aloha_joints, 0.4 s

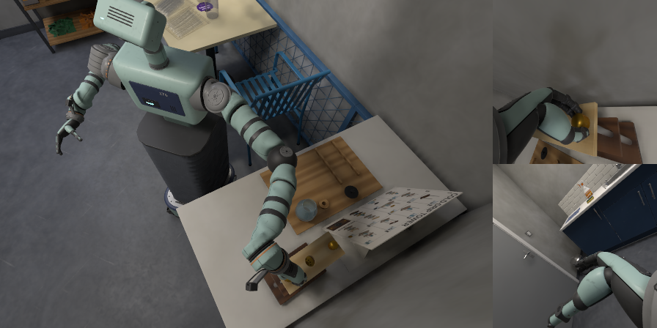R joints -46 36 17 139 67 -17 82, 299 -335 196, 67 73 -10, 69 -67 -28, 81, tips 13 -10 103, 18 89 104, 3 90 105. L joints 64 76 -42 65 92 -128 131, 512 602 304, -1 0 -100, 2 -100 0, 23, tips 12 -21 104, 20 -57 105, 6 -56 106. Torso joints 290. Base. Camera 629 492 1115, -46 -13 -88, -31 95 3
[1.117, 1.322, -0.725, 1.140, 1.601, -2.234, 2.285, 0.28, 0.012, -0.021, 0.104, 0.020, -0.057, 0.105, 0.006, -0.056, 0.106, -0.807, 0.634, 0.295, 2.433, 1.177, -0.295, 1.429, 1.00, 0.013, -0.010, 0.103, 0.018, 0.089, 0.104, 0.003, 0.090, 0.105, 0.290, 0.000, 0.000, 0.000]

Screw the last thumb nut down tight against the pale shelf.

[0.816, 1.519, -0.512, 1.348, 1.547, -1.583, 1.328, 0.04, 0.014, -0.047, 0.096, 0.019, -0.046, 0.102, 0.005, -0.044, 0.101, -0.806, 0.633, 0.295, 2.432, 1.177, -0.297, 1.430, 1.00, 0.013, -0.010, 0.103, 0.018, 0.089, 0.104, 0.003, 0.090, 0.105, 0.290, 0.000, 0.000, -0.001]
